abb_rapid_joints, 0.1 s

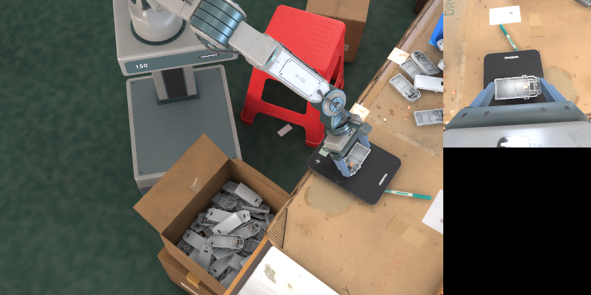R joints -22 59 33 90 -89 22 -110, 549 478 818, 38 37 -85, 70 -71 0, 95. Torso joints 522. Camera 1111 80 2102, -46 3 -89, 15 99 -5
MoveAbsJ [-22.2,59.0,33.2,90.5,-89.4,21.7,-109.5], vmax, fine, tool0;
g_MoveTo 95.1;
Set_torso [522.1];

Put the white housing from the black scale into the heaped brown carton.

MoveAbsJ [-18.8,53.6,32.7,99.5,-95.7,20.2,-100.7], vmax, fine, tool0;
g_MoveTo 91.1;
Set_torso [521.1];
